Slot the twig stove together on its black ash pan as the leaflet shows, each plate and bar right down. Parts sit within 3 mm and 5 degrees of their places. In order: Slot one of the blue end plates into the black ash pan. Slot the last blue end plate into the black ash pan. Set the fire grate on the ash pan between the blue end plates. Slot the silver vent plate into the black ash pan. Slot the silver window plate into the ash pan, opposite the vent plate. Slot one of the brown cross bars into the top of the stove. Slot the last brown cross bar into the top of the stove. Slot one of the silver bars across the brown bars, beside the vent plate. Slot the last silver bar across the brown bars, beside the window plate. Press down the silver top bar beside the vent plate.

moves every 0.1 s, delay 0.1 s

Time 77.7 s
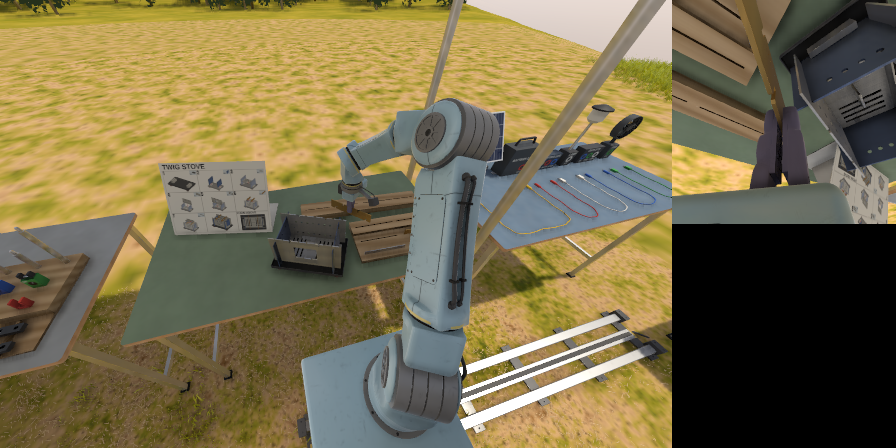C546 R508637396500600500443499418002e543543336

R473498495500518500500
R473499495501518500500
R473499495501518500500
R473498494500519500500
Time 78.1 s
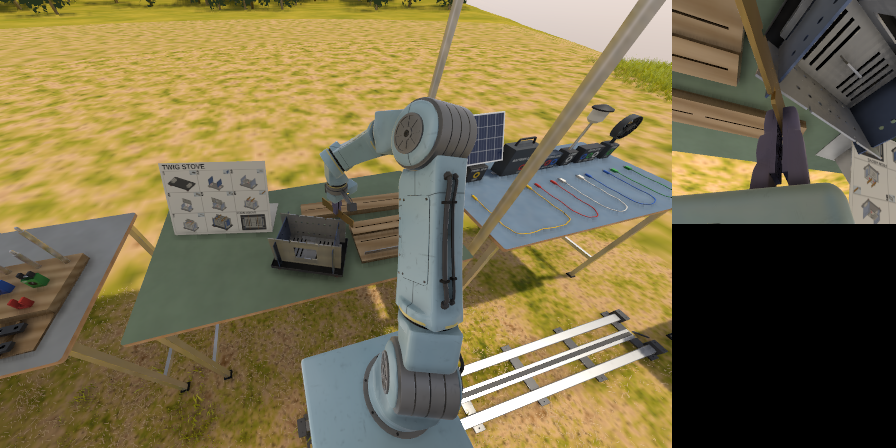C546 R494637394500600500421500439002e533542336

R473498494500518500500
R473498495500518500500
R473498495500518500500
R473499495500519500500
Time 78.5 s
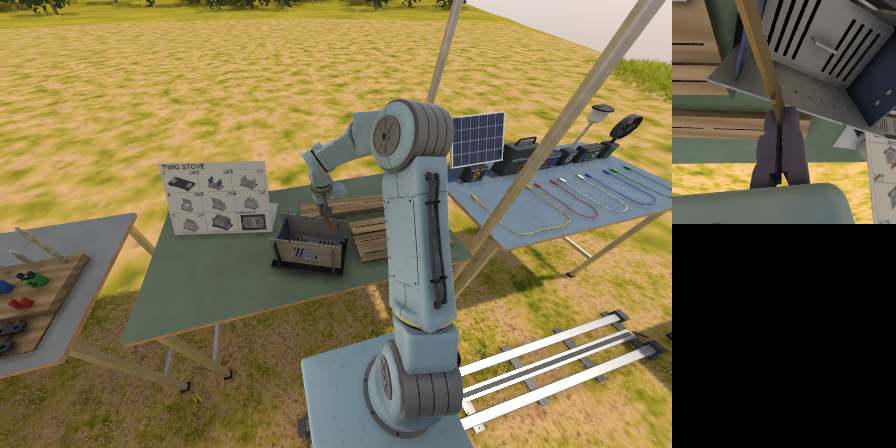C546 R484636392500600500408500460002e526542335

R473499494500518500500
R474499494500518500500
R473499494500518500500
R473499495500518500500e484504500
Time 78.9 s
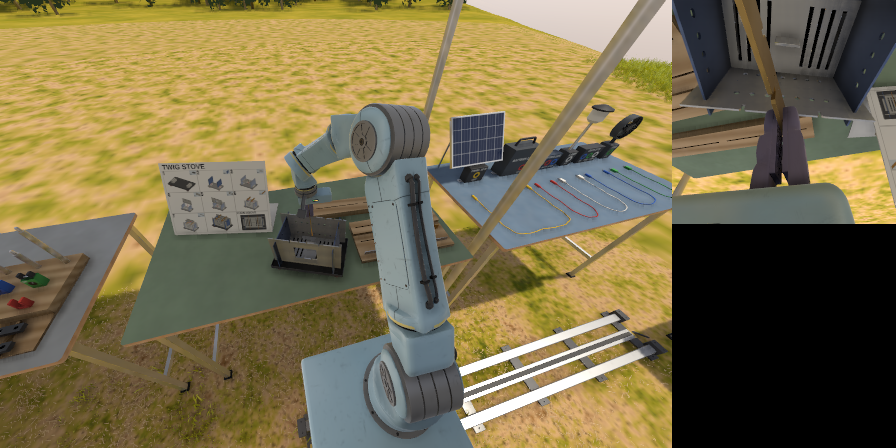C546 R471635389500600500400500490002e515543334

R474501495500517500500
R477503496500515500500
R483506496500512500500
R489508498500508501500
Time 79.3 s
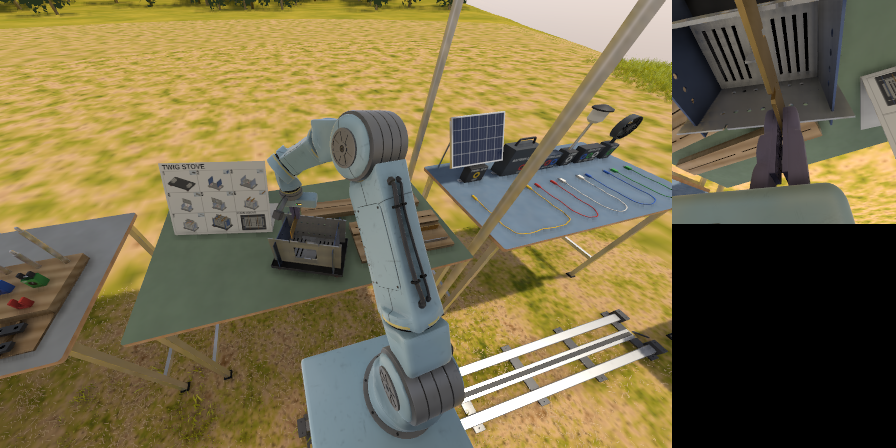C546 R461636387500600500401500512002e510544335

R496506499
hold
hold
R500499500
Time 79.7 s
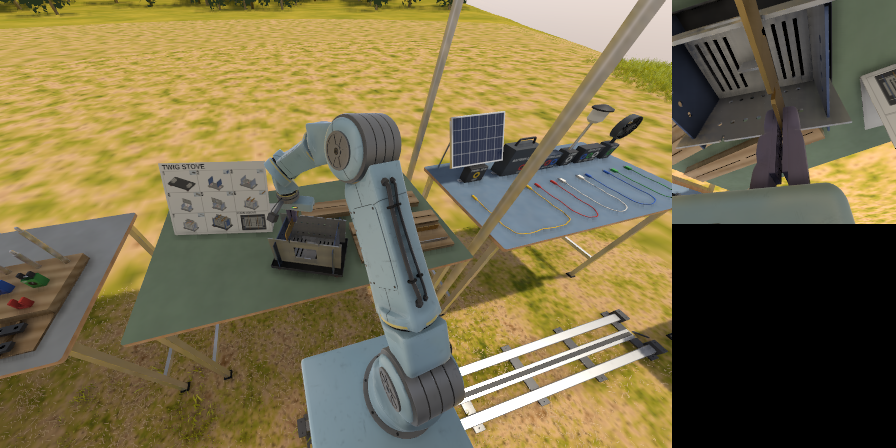C546 R459639386500600500401500516002e508546335

R500500500500500499500
R500503499500500498500
R499506497500500497500
R500509497500500497500
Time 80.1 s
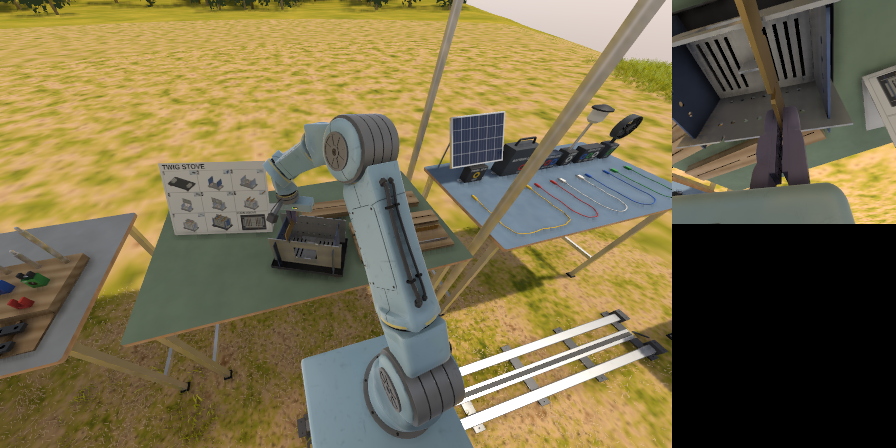C546 R459640386502600500401502516002e506546335

R500509498500500498500
R500509499
R500509499
R500509500500500500500
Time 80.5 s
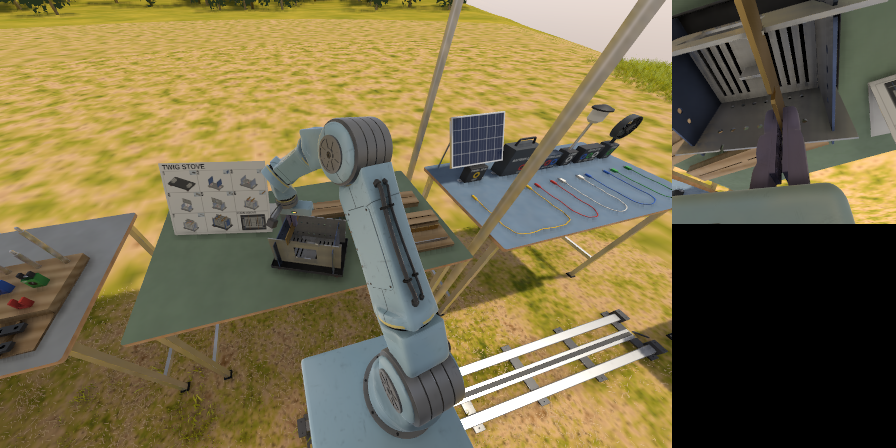C546 R459644385504600500401504516002e505548336

R500510500
R501511501
R501511500
R500511500
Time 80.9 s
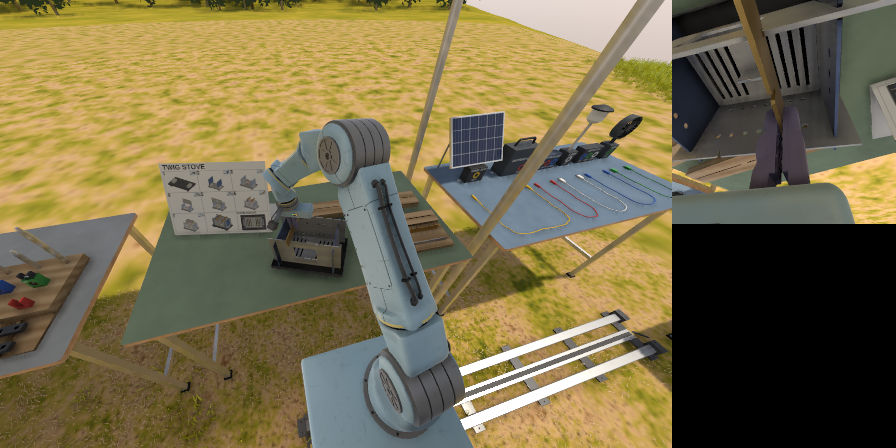C546 R459646385504600500401504516002e504548337

hold
R500501500
R500500500
R500499500
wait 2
R500500500500500500510
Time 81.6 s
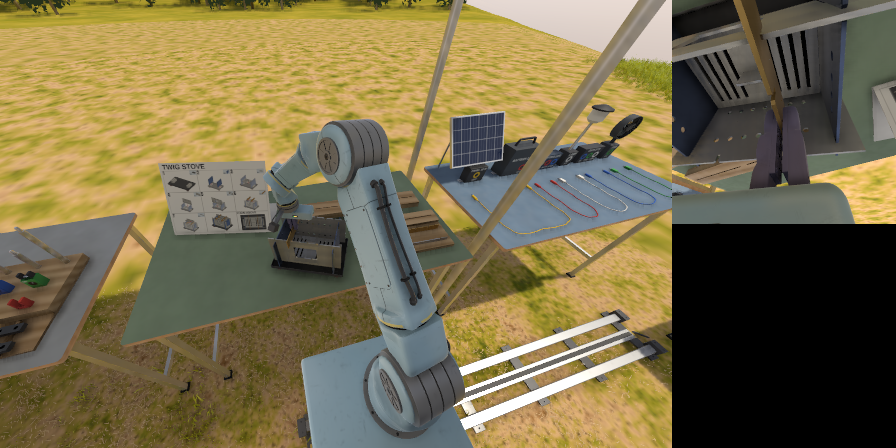C546 R460647385504600500401504516002e504549337

hold
hold
hold
R499500501
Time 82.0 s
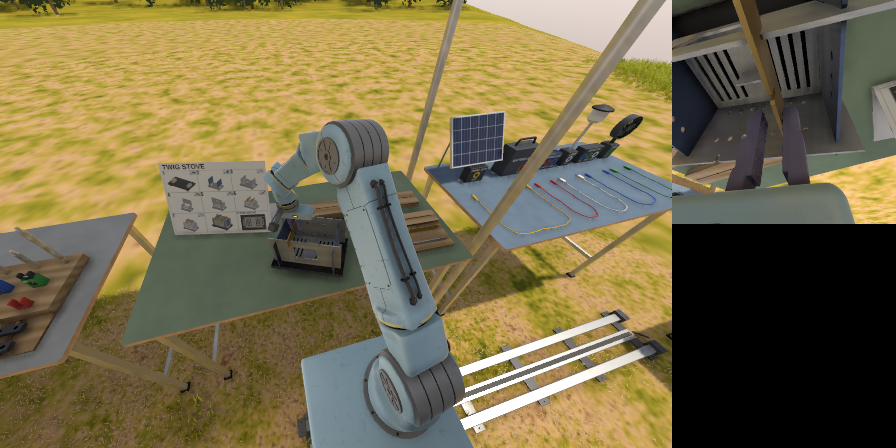C546 R459647385504600500401504516016e504549337

R497500501
R496500500
R497500500
hold
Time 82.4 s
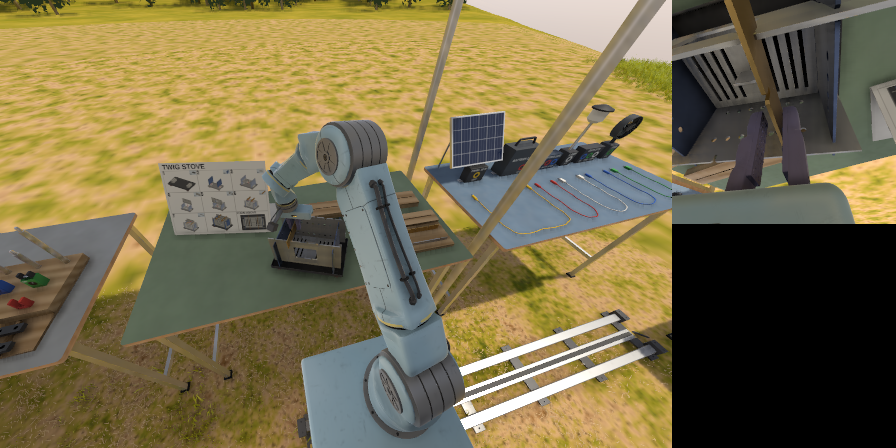C546 R458647385504600500401504516016e503549337

hold
hold
R500491500
R503482500500501500520
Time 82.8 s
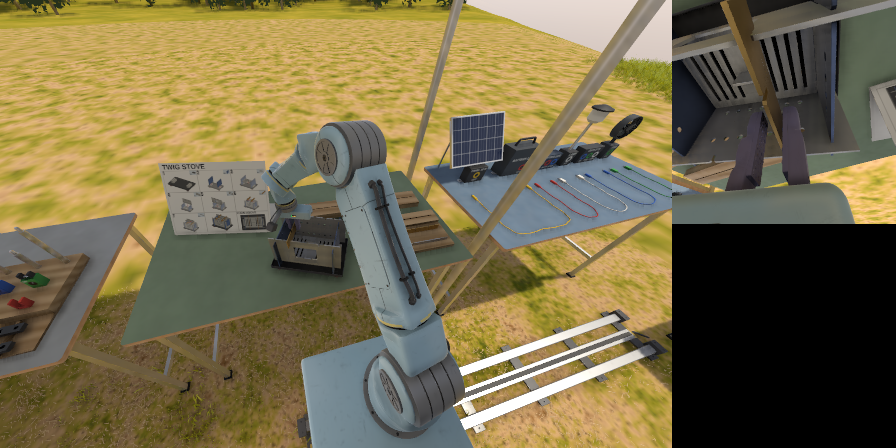C546 R458647385504600499401504516016e503549337

R514475503500504500500
R528475507500507500500
R541484510500510500500
R547496511500512501500
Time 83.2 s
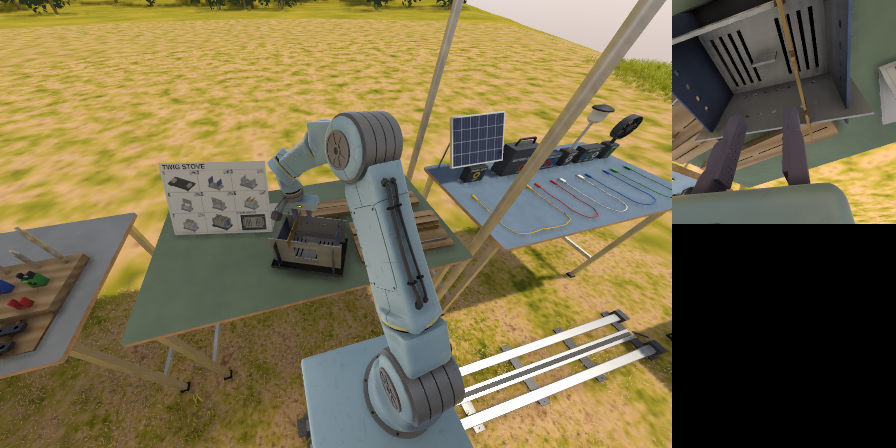C546 R466637387504600499403504524036e508545334

R550504512500513501500
R552507512500514500500e526497504
R551507512500514500500
R551508512500513501500
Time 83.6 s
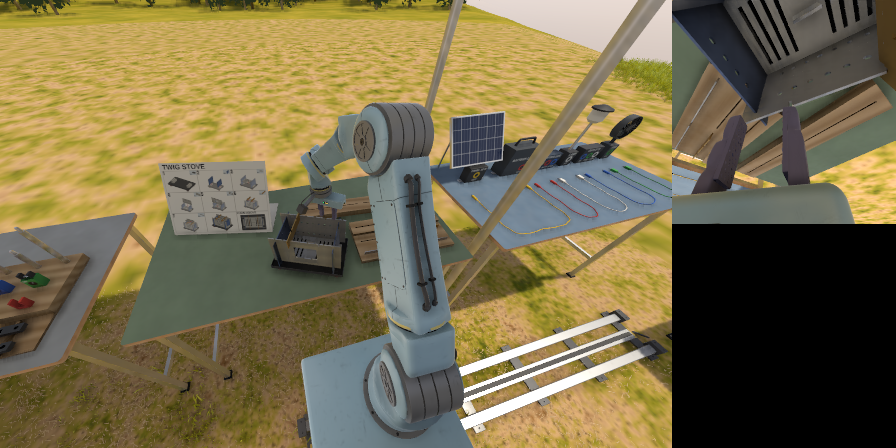C546 R491639393503600499411503545036e521542334

R550508512500513501500
R551508512500514500500
R550508512500514500500
R550507512501513500500
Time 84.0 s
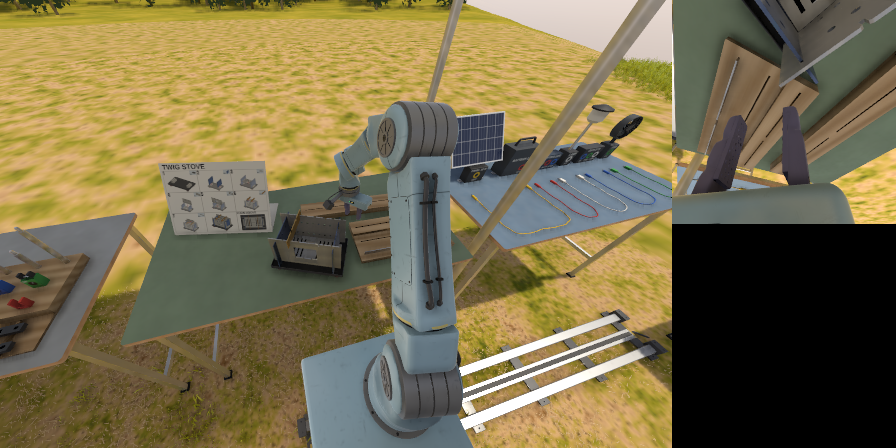C546 R513643399502600498422502562036e530542337

R551507512501513500500
R551508512500514500500
R551508512500514500500
R551508512501513500500
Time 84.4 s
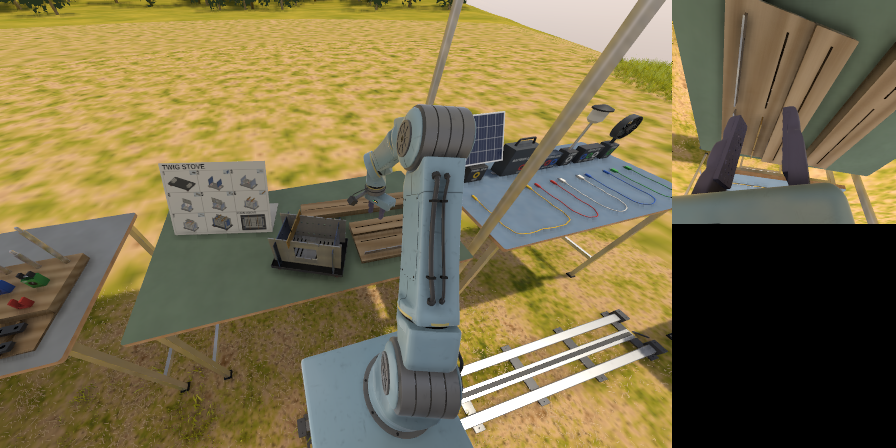C546 R535646404501600498436502577036e539545340

R550508512501513500500e525511509
R549508512500513500500
R552508512500514500500
R551508512501513500500
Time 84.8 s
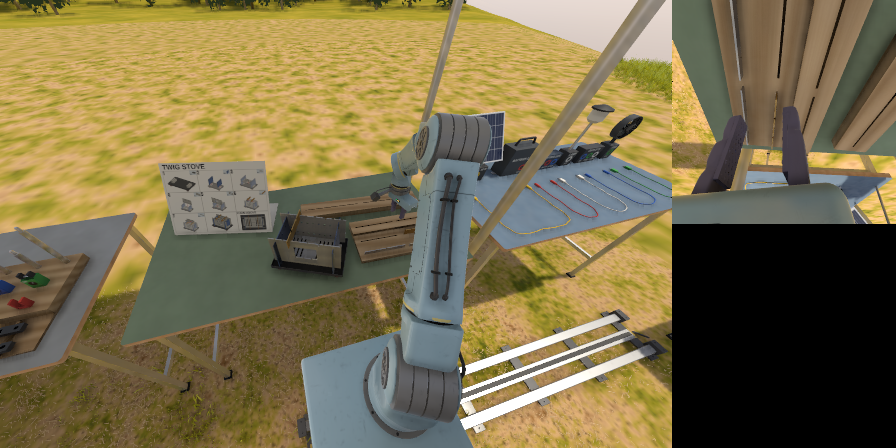C546 R557649410500600499453501588036e550550344

R550509512501513500500
R548511512501513500500
R544517511501512500500
R538522509500510500500
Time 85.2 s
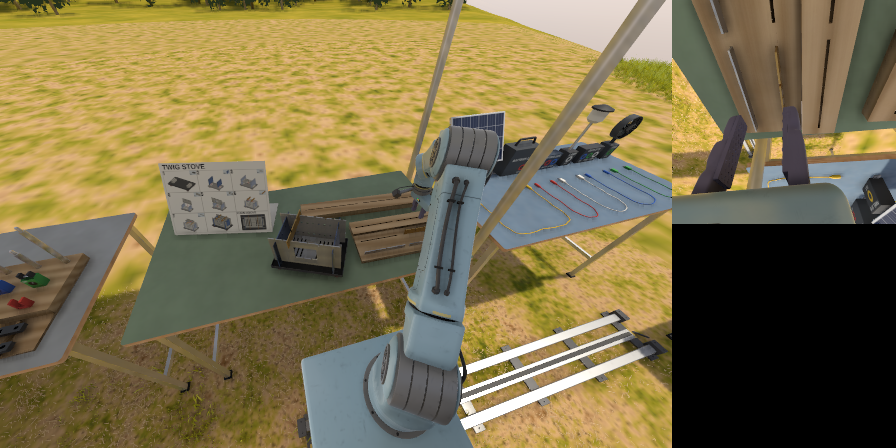C546 R576653414500600500468500595036e557556347

R529529507500508500500
R520532505501505500500
R510528503501503500500
R504521501
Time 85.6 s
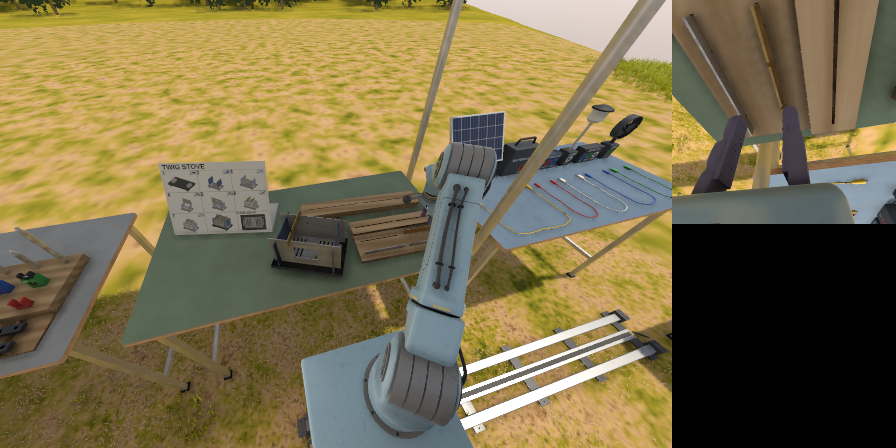C546 R587666417500600500478500598036e564567353

R501512500
hold
hold
hold
R500508499499500500484
